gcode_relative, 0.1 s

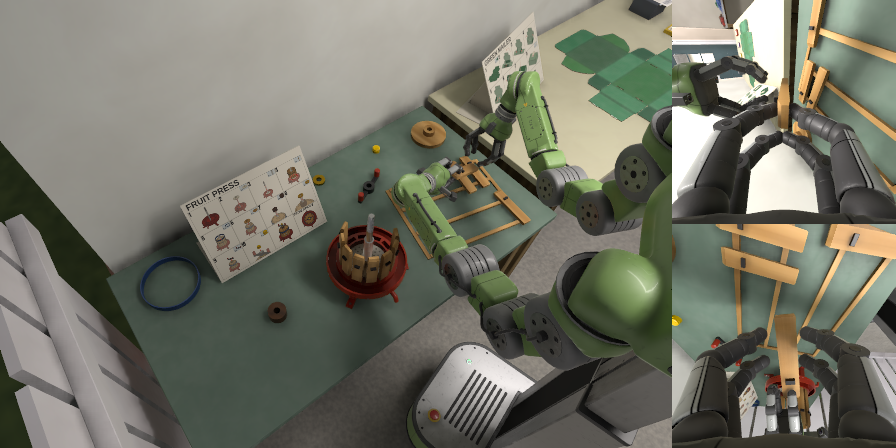R 474 -414 157, 12 33 -94, -98 20 -5, 36, tips 19 -26 147, 18 26 147, -18 25 147, -18 -26 147. L 504 -301 162, -8 -90 -43, 13 42 -90, 6, tips 19 10 146, 18 -12 147, -18 -6 145, -18 4 145. Base. Camera 201 627 1220, 36 -43 -83, -77 -63 0

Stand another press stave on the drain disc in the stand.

T1 G91 G1 X2.9 Y-5.5 Z-11.5 A-1.0 B3.2 C-9.6 S36.0
T2 G91 G1 X3.8 Y24.3 Z4.4 A6.1 B-0.9 C-0.4 S0.0
